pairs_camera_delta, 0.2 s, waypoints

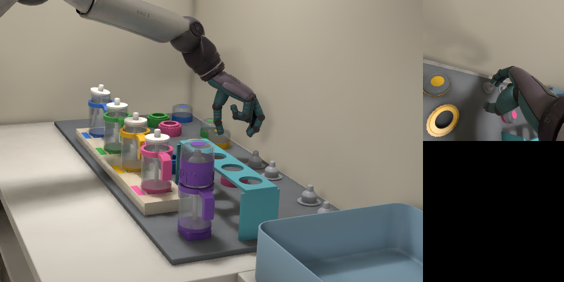R 53 -26 1555, -4 96 28, 100 3 4, 49, tips 15 15 124, 24 79 125, 6 79 125, -10 40 66, -21 39 60. Base. Camera 1315, 4 -96 -29

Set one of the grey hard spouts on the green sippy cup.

position x=+40 y=+20 z=-6 rotation rx=+0.1 ry=+4.2 rz=+1.7 grip=-1 thumb thumb_x=+0 thumb_y=+0 thumb_z=+0 index index_x=+0 index_y=+0 index_z=+1 middle middle_x=+0 middle_y=+0 middle_z=+0 ring ring_x=+0 ring_y=+0 ring_z=+0 little little_x=+0 little_y=+0 little_z=+0 | base forward=+0 left=+0 turn_left=+0.0
